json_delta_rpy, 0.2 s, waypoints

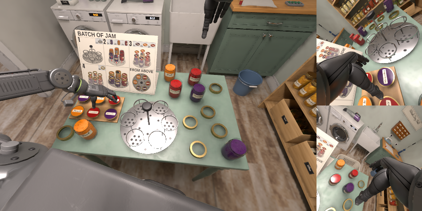R 567 16 405, 0 0 -100, 100 0 0, 81, tips 13 -10 103, 18 89 104, 3 90 105, -11 90 102, -24 88 86. L 388 364 101, 0 0 -100, -62 78 0, 81, tips 13 10 103, 18 -89 104, 3 -90 105, -11 -90 102, -24 -88 86. Base. Camera 122 24 600, 54 17 -82, 30 -95 0

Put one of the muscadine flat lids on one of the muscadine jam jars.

{"right": {"position": {"x": -0.3, "y": -0.1, "z": 0.2}}, "left": {"position": {"x": -1.9, "y": -3.0, "z": -20.9}, "rotation": {"roll": 0.1, "pitch": 0.2, "yaw": -3.2}}}
